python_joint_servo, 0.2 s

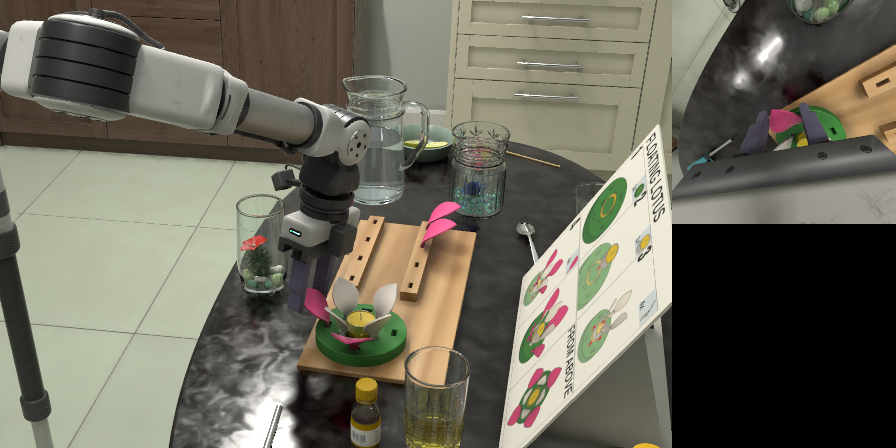R joints 21 103 -116 103 -78 73 83, 666 168 63, -10 -17 -98, 13 97 -18, 43. Torso joints 636. Camera 1177 -743 742, -40 78 -48, 89 46 0
arm.servo_j([0.370, 1.806, -2.022, 1.801, -1.361, 1.278, 1.453])
arm.gripper.move(0.043)
torso.move(0.636)

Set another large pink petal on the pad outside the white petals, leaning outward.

arm.servo_j([0.369, 1.804, -2.024, 1.801, -1.362, 1.276, 1.454])
arm.gripper.move(0.056)
